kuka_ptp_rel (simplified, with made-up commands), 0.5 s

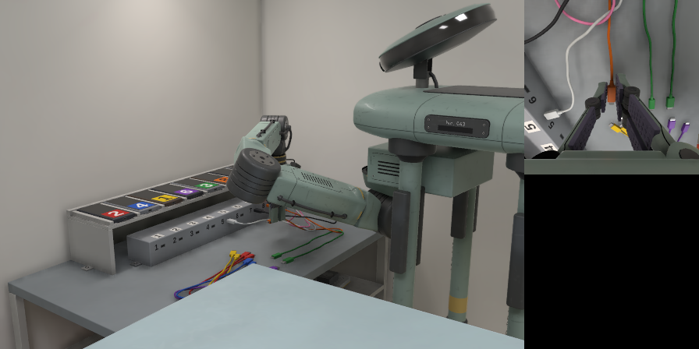R joints -70 109 70 125 -117 -95 -140, 580 12 81, 0 0 -100, -98 18 0, 12. Torso joints 586. Base. Camera -461 1153 570, 67 -70 -23, -73 -69 -2

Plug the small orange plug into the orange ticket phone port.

PTP_REL {A1 7.08, A2 -0.79, A3 -0.75, A4 -9.02, A5 1.35, A6 -5.10, A7 21.71}
GRIP(0.2)
